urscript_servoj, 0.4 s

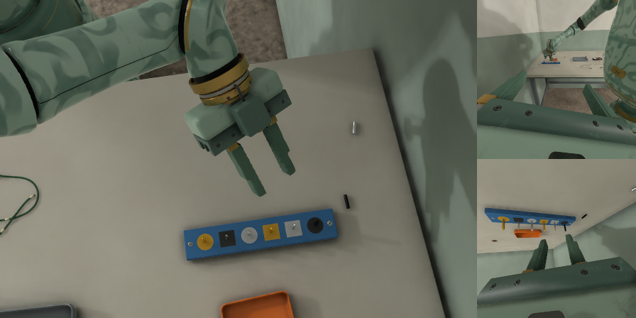R joints 22 70 -48 99 44 -95 -43, 398 -586 87, 23 -71 -67, 93 36 -6, 36. L joints 9 32 -13 108 141 -90 117, 358 108 234, -7 -99 -8, -96 9 -26, 110. Torso joints 392. Camera 325 -744 658, 7 31 -95, 96 -27 -2
servoj([0.3897, 1.2176, -0.8428, 1.7211, 0.7711, -1.6597, -0.7461]) # right
rq_move(172) # right
servoj([0.1658, 0.5529, -0.2193, 1.8912, 2.4586, -1.5668, 2.0440]) # left
rq_move(0) # left
set_torso([0.392])

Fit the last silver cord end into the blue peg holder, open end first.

servoj([0.5570, 1.1454, -0.8833, 1.5485, 0.8116, -1.1684, -1.4969]) # right
